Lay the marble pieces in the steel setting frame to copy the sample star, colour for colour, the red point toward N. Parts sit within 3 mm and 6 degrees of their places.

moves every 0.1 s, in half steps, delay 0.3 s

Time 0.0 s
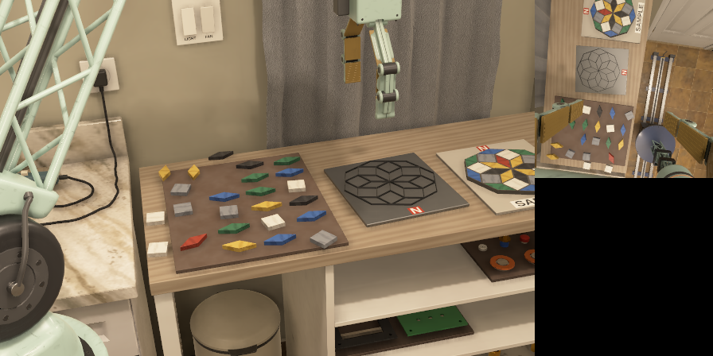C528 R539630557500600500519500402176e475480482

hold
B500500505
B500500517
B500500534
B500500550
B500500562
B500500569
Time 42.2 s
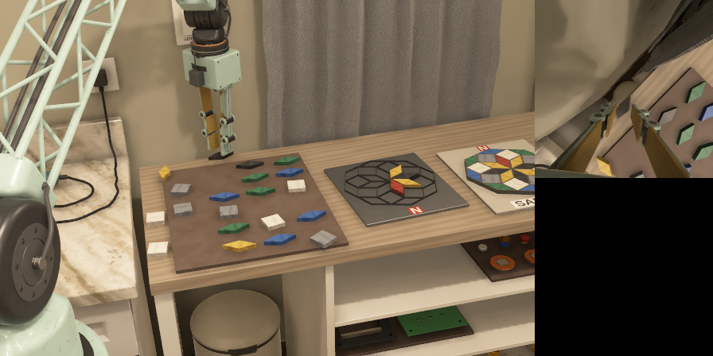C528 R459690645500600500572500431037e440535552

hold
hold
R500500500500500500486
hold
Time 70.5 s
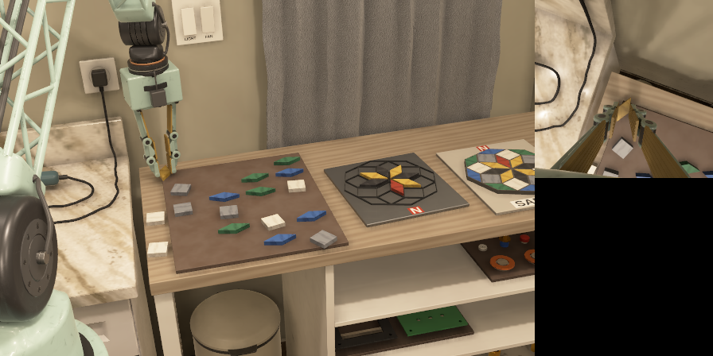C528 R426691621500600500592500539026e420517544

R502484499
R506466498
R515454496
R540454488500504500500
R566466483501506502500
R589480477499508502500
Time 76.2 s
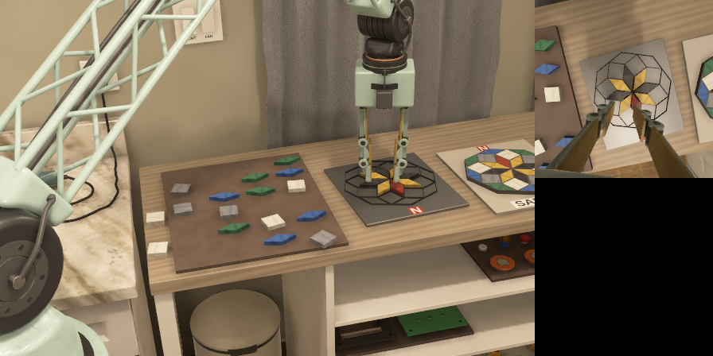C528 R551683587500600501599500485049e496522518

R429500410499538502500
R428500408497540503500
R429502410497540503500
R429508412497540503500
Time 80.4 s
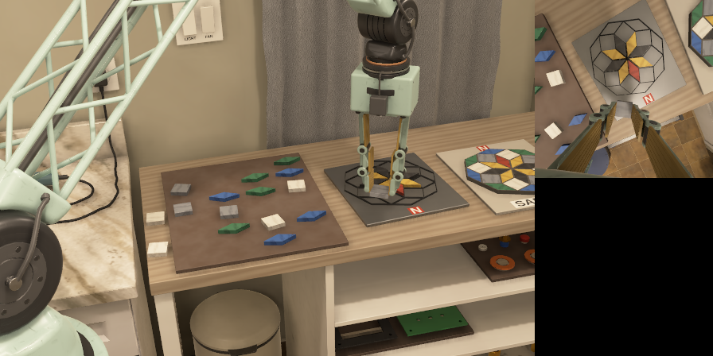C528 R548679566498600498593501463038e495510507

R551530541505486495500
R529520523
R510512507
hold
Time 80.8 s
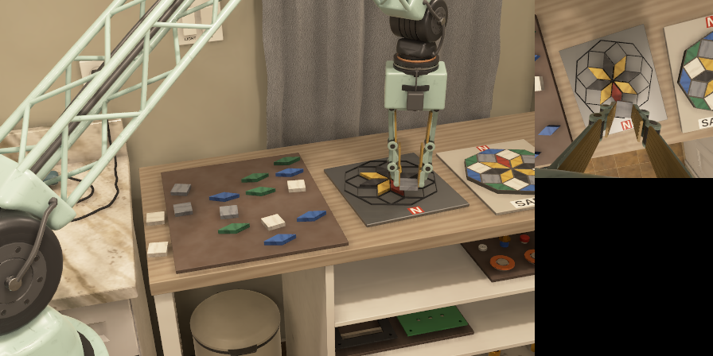C528 R566685581498600498599501486038e504526514

hold
hold
hold
R501504502
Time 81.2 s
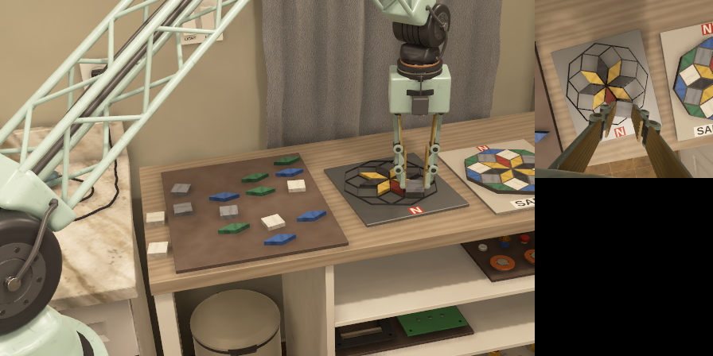C528 R569687583501600500599499487038e506529515

R500510500
R500512500
R500512500
R500508500
R500506500
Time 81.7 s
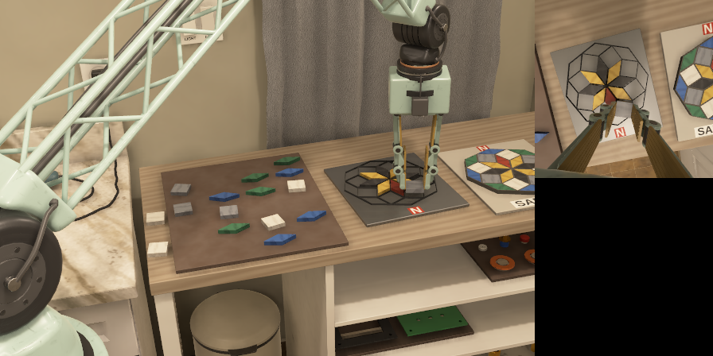C528 R569688583500600500599500487038e506530515

hold
hold
R500500500501500502510
R500500500501500502505
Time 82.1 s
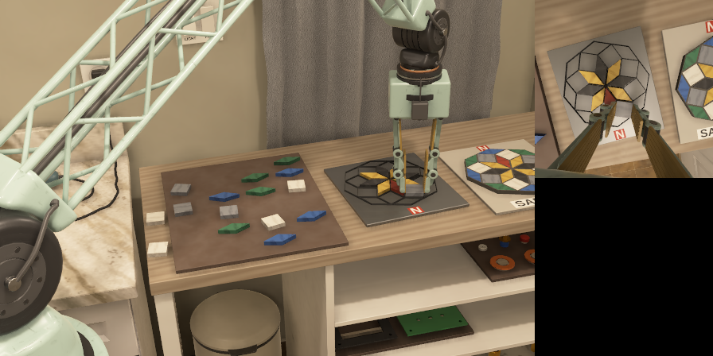C528 R569690583500600500599500487038e506531516

R500500500500500500500
hold
hold
hold
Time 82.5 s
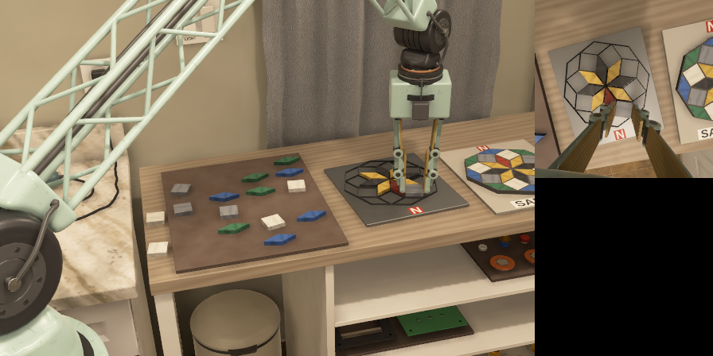C528 R569690583500600500599500487042e507531516

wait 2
R500494500
R498486501500500500506
R490468501
R476456505500498500500
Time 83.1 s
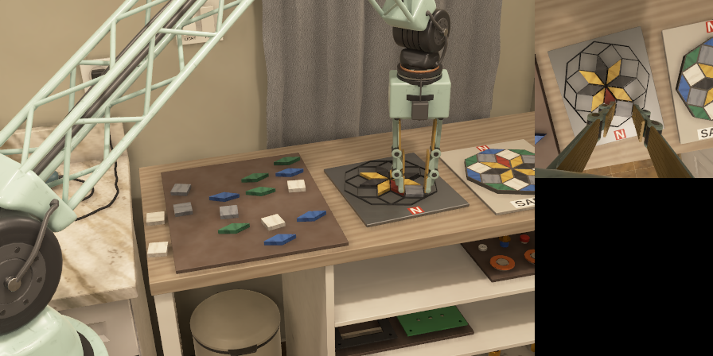C528 R569690583500600500599500487043e506531516

R448456513
R418468519498496501500
R396484523498492501500
R390492523498490501500
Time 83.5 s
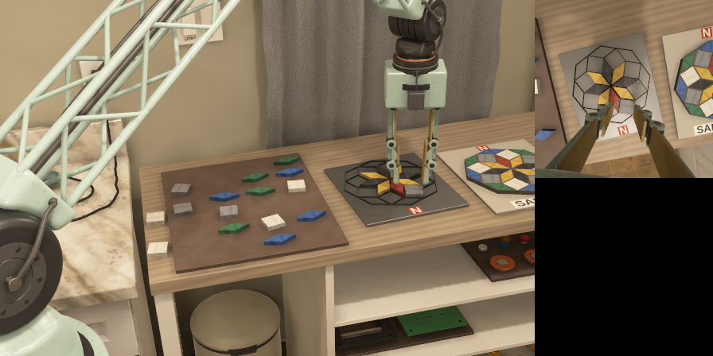C528 R565683584500600501599500488049e504526514

R389500526499488502500
R387502526499488502500
R389502526499488502500
R388504524499488502500
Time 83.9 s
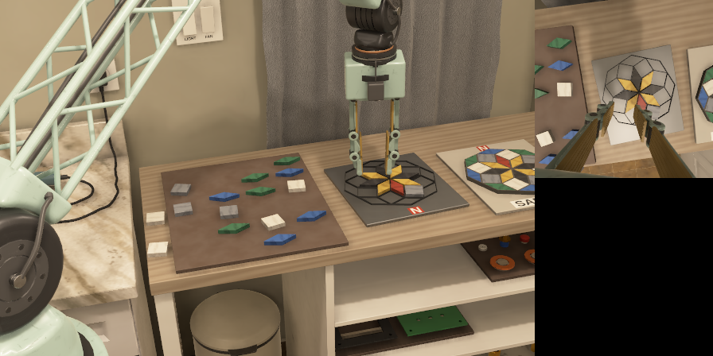C528 R544680588501600501600499493049e492517517

R391516525499490504500
R396524523499492504500
R418526519
R443526512
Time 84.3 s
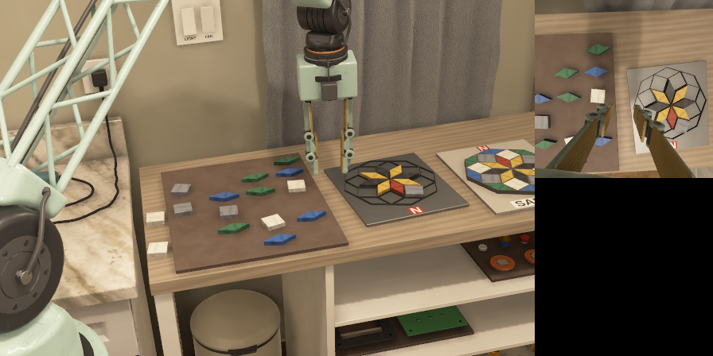C528 R521681593502600500600498502049e478512521

R473518506
R490510503
R500502500
hold
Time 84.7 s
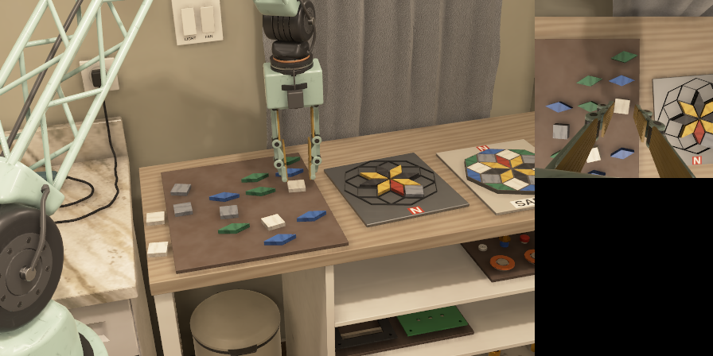C528 R505686596501600500600499505049e469512527

hold
hold
R500506500
R500512500
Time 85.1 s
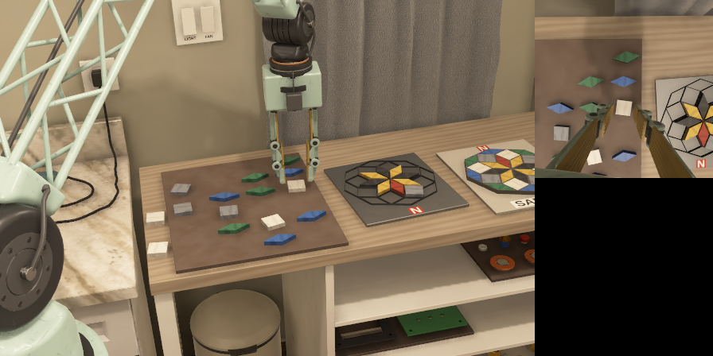C528 R505687596500600500600500505049e469513527

R500516500500498500500
R500514500
R500510500
R500508500
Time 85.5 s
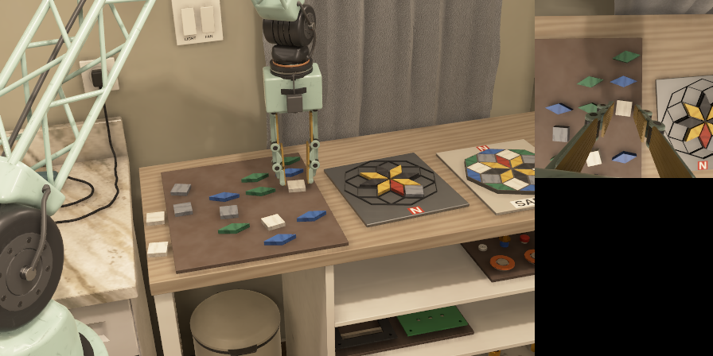C528 R505688596500600500600500505049e470514528

hold
R500502500
R500500500500500500486
hold
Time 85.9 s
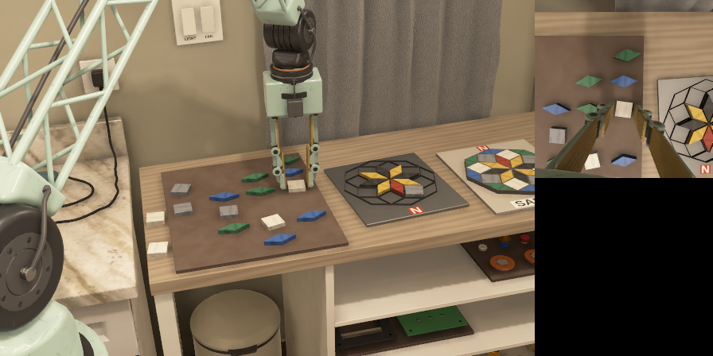C528 R505690596500600500600500505049e470515529

hold
hold
R500500500502500499495
hold
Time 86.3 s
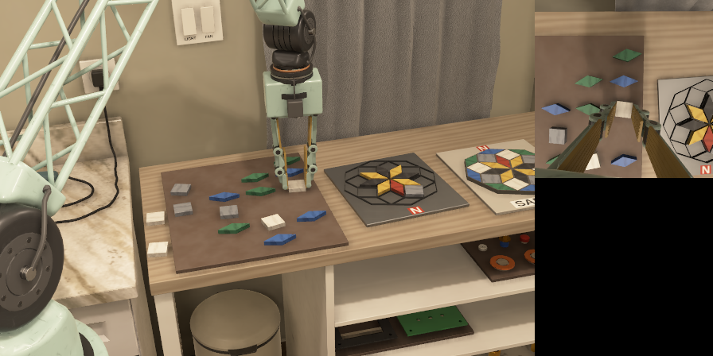C528 R505690596500600500600500505038e470515529

hold
hold
R500494500
R502484499
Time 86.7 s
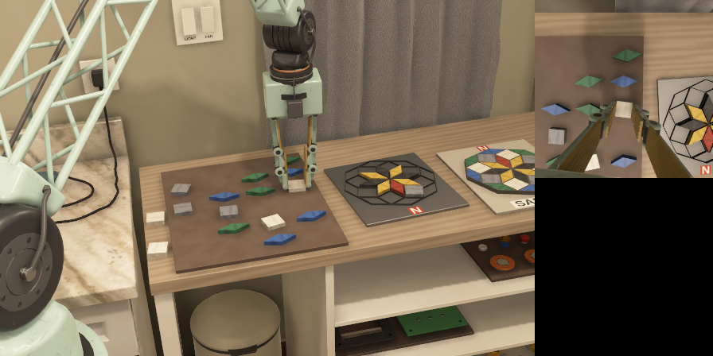C528 R505690596500600501600500505038e470515529

R506466498
R516456499498498501500
R541456499498492501500
R568466497498488501500
R591482497500480500500
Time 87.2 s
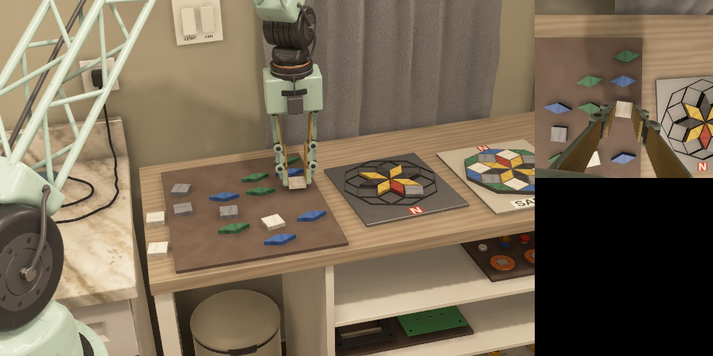C528 R505687596500600501600500505038e470513527

R608494498500476500500
R616500498500472500500
R615502496501468498500
R615502496503466497500
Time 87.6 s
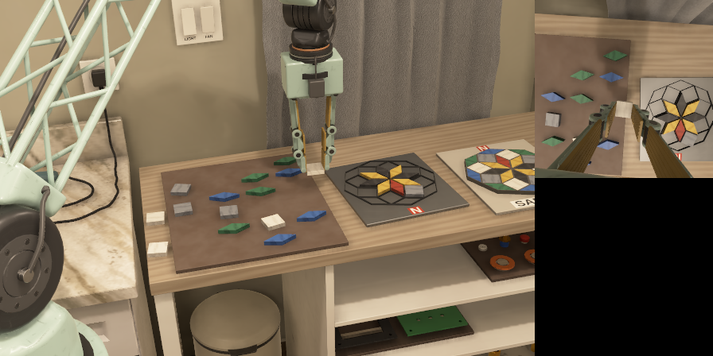C528 R518680596500600500599500515038e476512523

R615502494503468495500
R615504496501470496500
R613508497501470496500
R607518496501474496500
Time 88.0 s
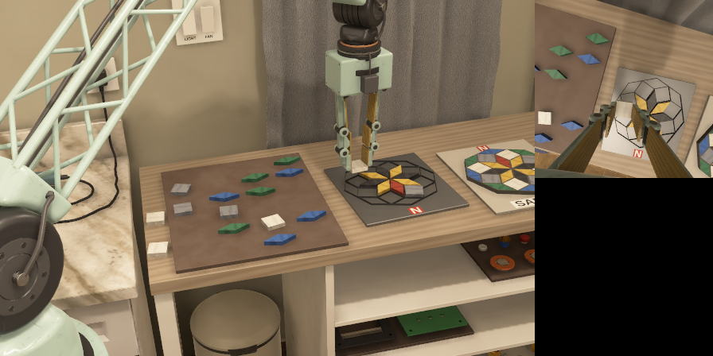C528 R542680596498600499593502537038e490521522

R593526496503480495500
R570530499503488495500
R544528500503492495500
R521520500
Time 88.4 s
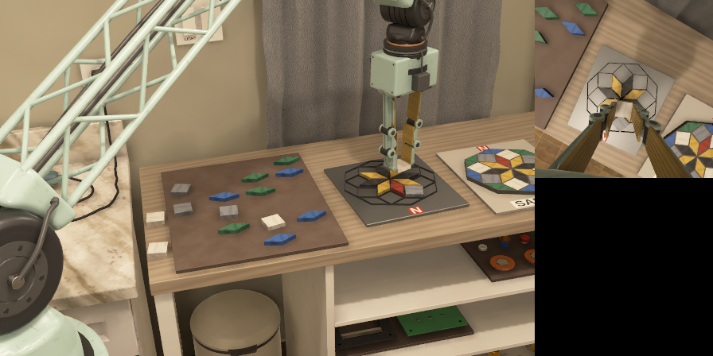C528 R565681595498600499583502556038e502532520

R504510501
hold
hold
hold
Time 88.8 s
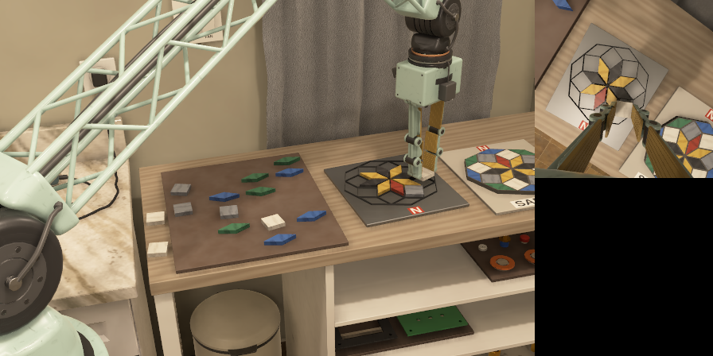C528 R576686595499600500579501561038e509540520

hold
R500506500
R500510500
R500514500
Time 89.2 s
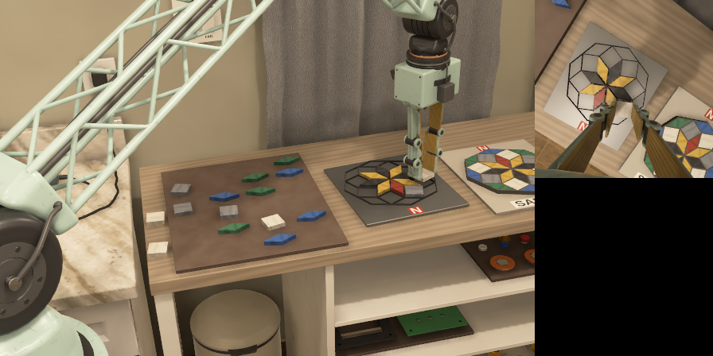C528 R576687595500600500579500561038e508540520

R500510500
R500508500
R500504500
hold
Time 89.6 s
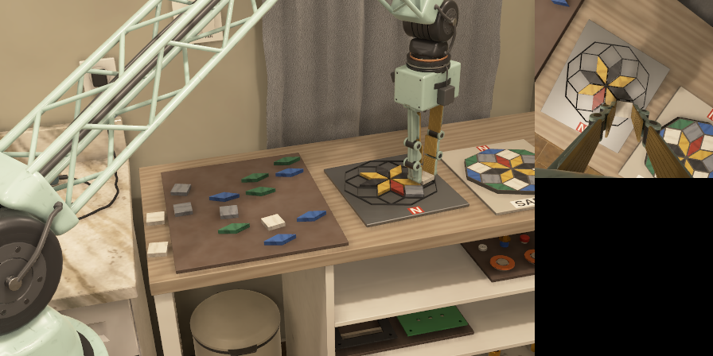C528 R576689595500600500579500561038e509541521

R500500500
hold
hold
R500500500500500500510
R500500500500500500505
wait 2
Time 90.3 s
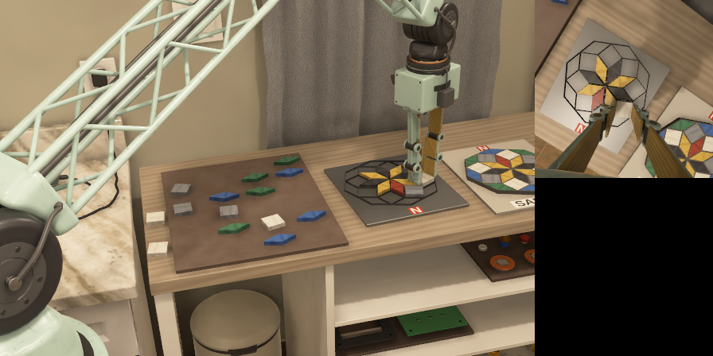C528 R576690595500600500579500561038e509542521

hold
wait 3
R500494500
R498486501500500500506
R491468498
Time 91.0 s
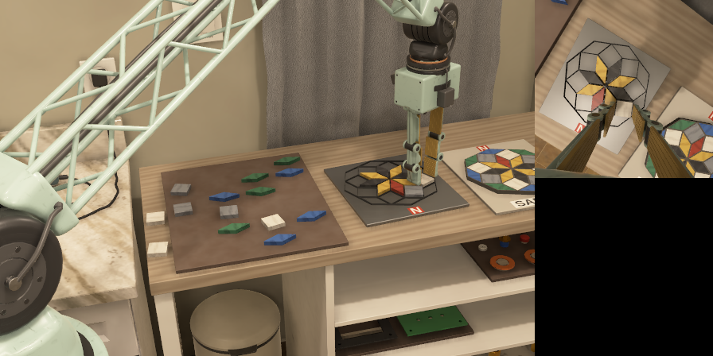C528 R576690595500600500579500561043e509542521

R478456496500502500500
R452456491500504500500
R425466486498508501500
R403484480498512501500
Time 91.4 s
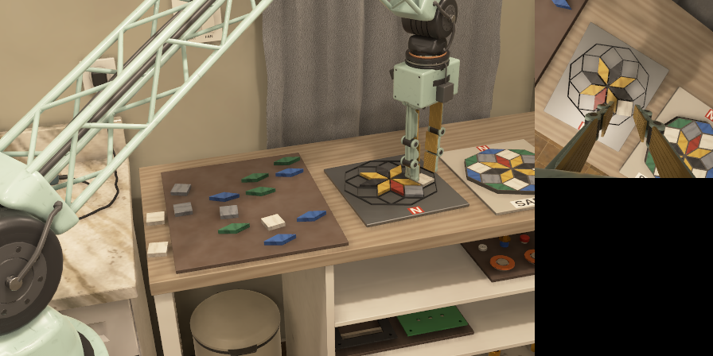C528 R574686595500600500579500561049e508539520

R391494477499514502500
R388498478499516502500
R388500478499518502500
R386498479497520503500
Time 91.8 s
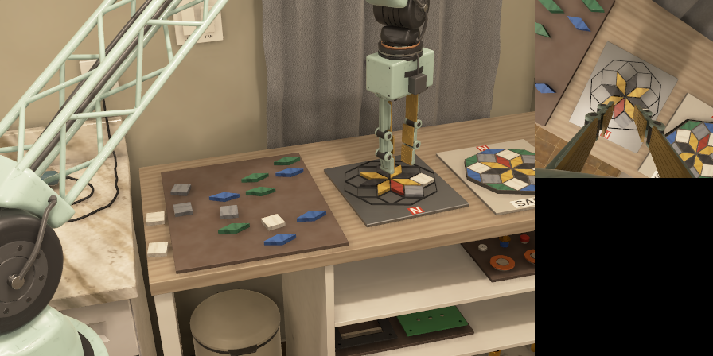C528 R558680591501600501583498556049e499525518

R387500476497520505500
R388500478497520505500
R388500478497518505500
R388500478497518505500
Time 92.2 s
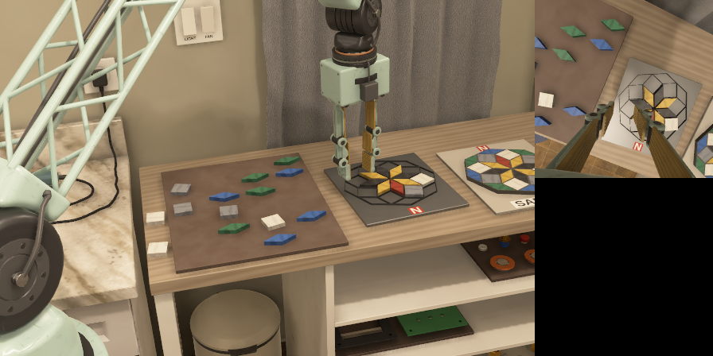C528 R534680586502600501590498544049e486513517

R388500478497518505500
R390498477499520502500
R388500478497520503500
R388502478497518505500
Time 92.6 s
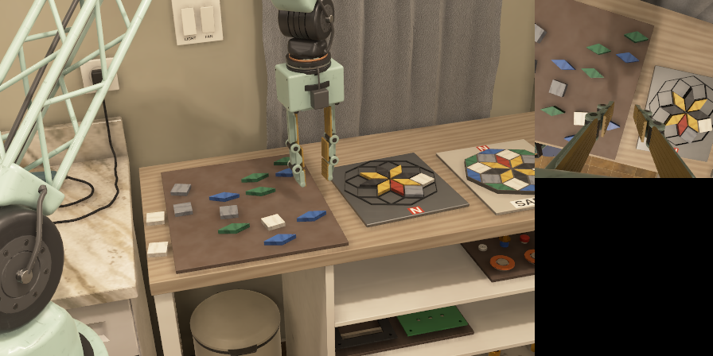C528 R511680581501600501595498531049e474504517

R388508480497516505500
R392516479499514504500
R399522481499512504500
R423526485499508504500
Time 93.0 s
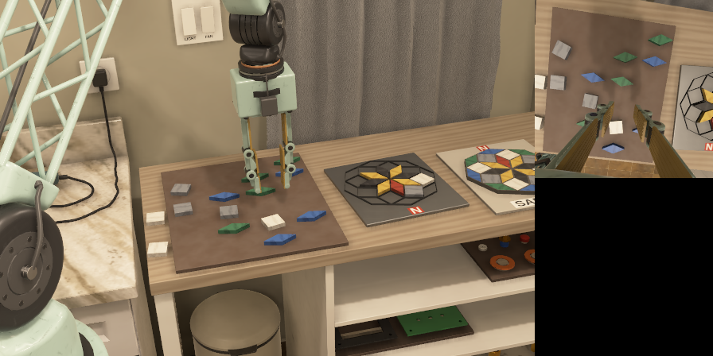C528 R488680576502600501598498517049e461497516

R450526491
R476520496
R493512498
R500504500499502502500
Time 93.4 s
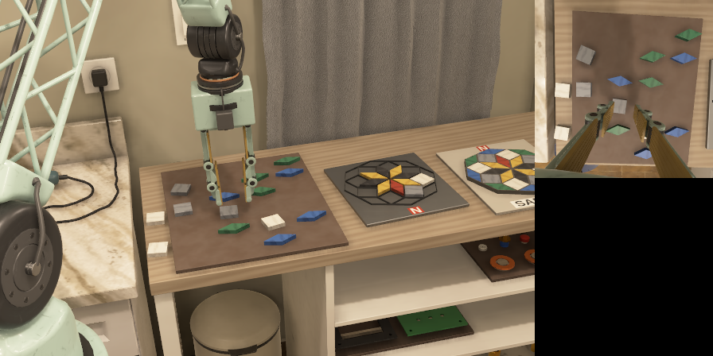C528 R469684572502600501599498510049e450495519

hold
hold
hold
R500506500
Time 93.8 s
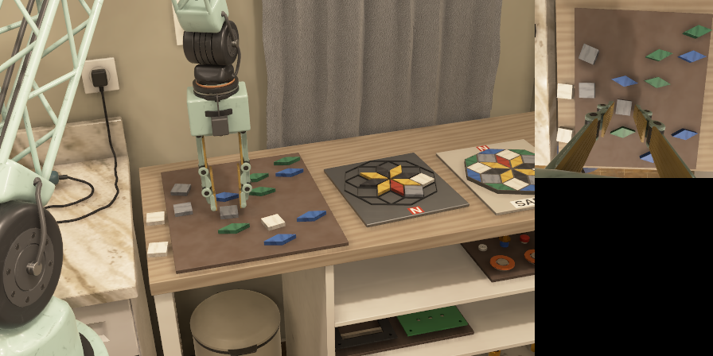C528 R467687571500600500600500509049e449497521

R500512500
R500514500
R500514500
R500512500
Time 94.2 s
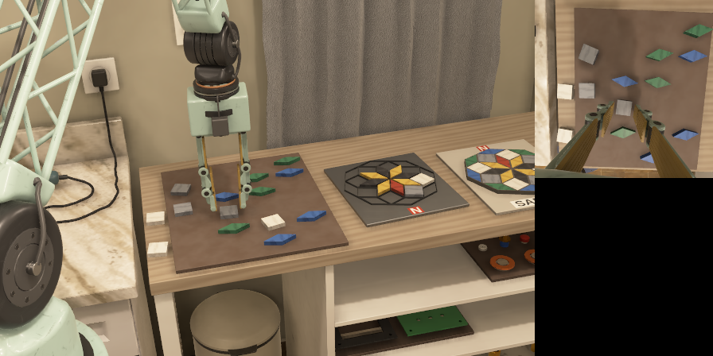C528 R467687571500600500600500509049e449497521

hold
R500504500
R500502500500500500486
hold
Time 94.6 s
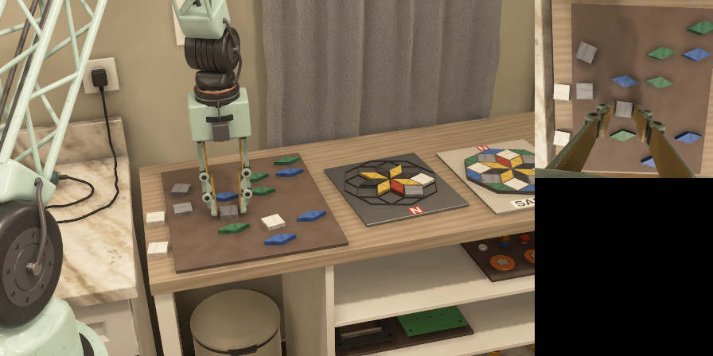C528 R467690571500600500600500509049e450499523

hold
hold
R500500500500500500495
hold
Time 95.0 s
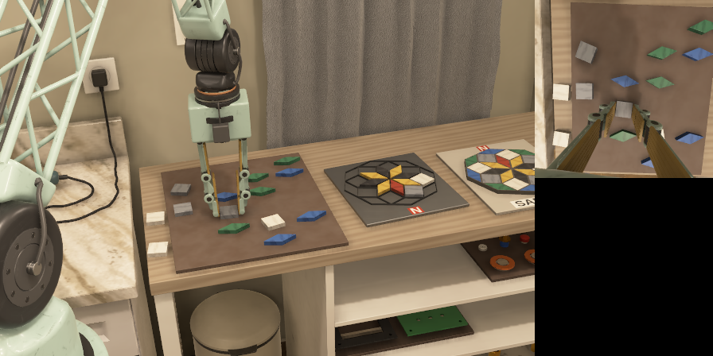C528 R467690571500600500600500509038e450499523

hold
R500492500
R502484501
R509468504
R521456507
R546454514500502500500
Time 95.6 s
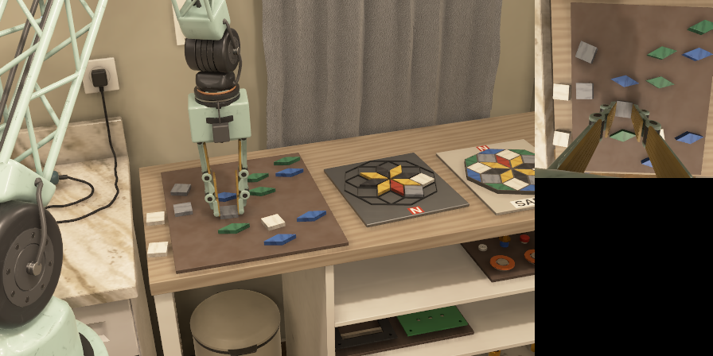C528 R467690571500600500600500509038e450499523

R574464525
R594484531498504501500
R605496534500506500500
R610502537501508498500
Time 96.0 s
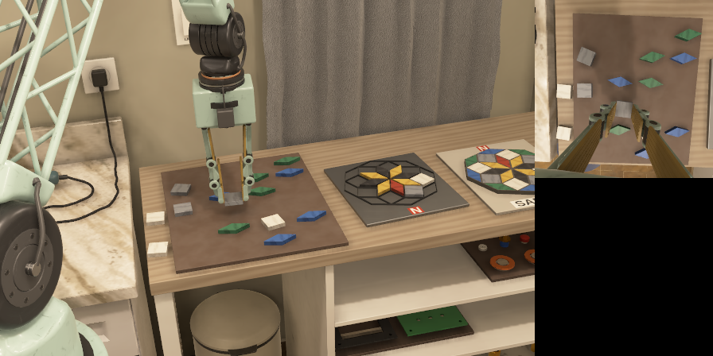C528 R472682573500600501600500509038e451495518

R610500537501508498500
R608500536503508495500
R610502535503508495500
R610502535503508495500
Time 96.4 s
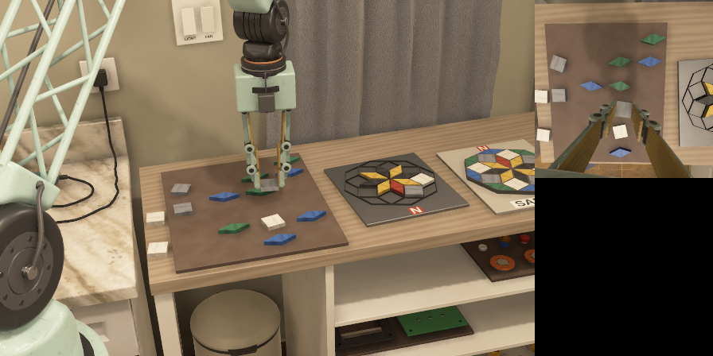C528 R493679580498600499600502505038e463500518

R610502537501508498500
R610502537501508496500
R610502537503508495500
R610502537503506495500
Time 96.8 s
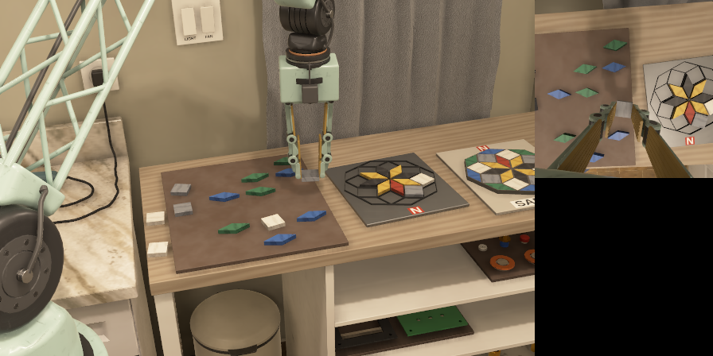C528 R512679587498600499600502500038e475508520

R610502535503506495500
R610506537503508497500
R608510536503508495500
R606520536503506495500
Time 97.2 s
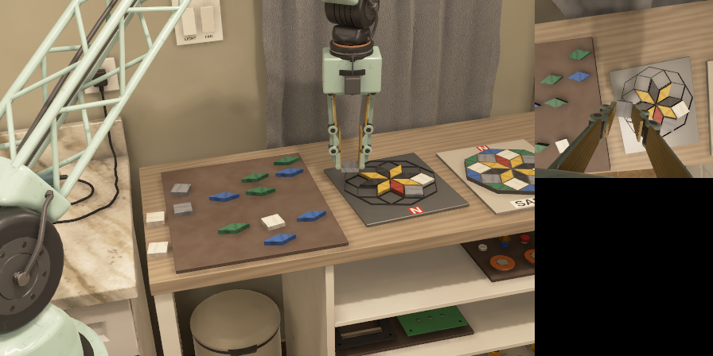C528 R535679595498600499600502494038e487520522

R597528535503504495500
R576532526
R551530517505502495500
R526520509505502495500
